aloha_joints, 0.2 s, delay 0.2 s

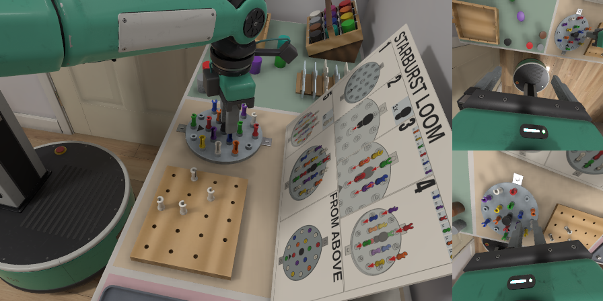R joints 97 23 -107 79 -81 77 26, 677 -103 888, 1 1 -100, 48 -87 0, 22. L joints 110 37 -87 101 -71 102 -114, 551 156 1119, 0 0 -100, 0 -100 0, 110. Torso joints 575. Camera 756 -556 1302, -12 67 -73, 98 22 4
[1.919, 0.651, -1.516, 1.758, -1.246, 1.774, -1.994, 1.00, 1.692, 0.399, -1.860, 1.383, -1.419, 1.344, 0.447, 0.20, 0.575]

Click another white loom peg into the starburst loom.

[1.919, 0.651, -1.516, 1.757, -1.246, 1.774, -1.994, 1.00, 1.742, 0.699, -1.909, 1.658, -1.461, 1.331, 0.458, 0.20, 0.575]
